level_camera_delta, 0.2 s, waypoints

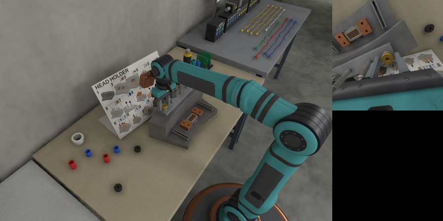R -6 785 795, 1 100 0, -74 0 -67, 41. Base. Camera 949, 0 72 70, 100 -1 0

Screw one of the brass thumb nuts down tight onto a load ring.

R500500500500433500500 B500500500
